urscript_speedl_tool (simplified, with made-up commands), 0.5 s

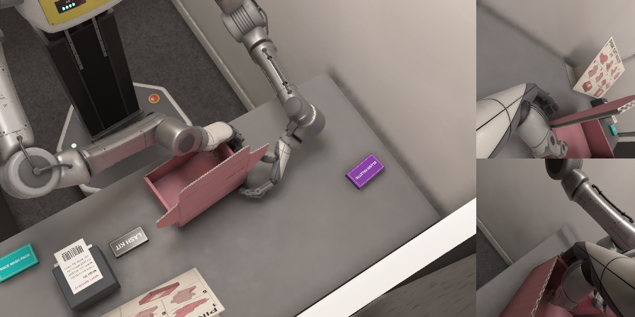R 22 1291 576, 22 96 -14, 75 -7 66, 30, tips 15 28 134, 25 74 135, 7 74 136, -11 75 131. L 70 1252 486, -96 23 -14, -23 -44 87, 62, tips 12 -12 134, 25 -90 135, 7 -91 135, -12 -91 131. Base. Camera 2170, 5 92 39, 100 -5 0

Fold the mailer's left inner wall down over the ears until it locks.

right: speedl(in_tool([-0.001, -0.002, 0.000, 0.00, 0.00, 0.00]), a=5)
right: rq_move(176)
right: set_thumb([0.000, 0.000, 0.000])
right: set_index([0.000, 0.000, 0.000])
right: set_middle([-0.002, 0.001, 0.000])
right: set_ring([0.000, 0.000, 0.000])
left: speedl(in_tool([0.000, 0.000, 0.000, 0.00, 0.00, 0.00]), a=5)
left: rq_move(138)
left: set_thumb([0.001, 0.006, 0.000])
left: set_index([0.000, 0.000, 0.000])
left: set_middle([0.000, 0.000, 0.000])
left: set_ring([0.000, 0.000, 0.000])
set_base([0.000, 0.000, 0.000])
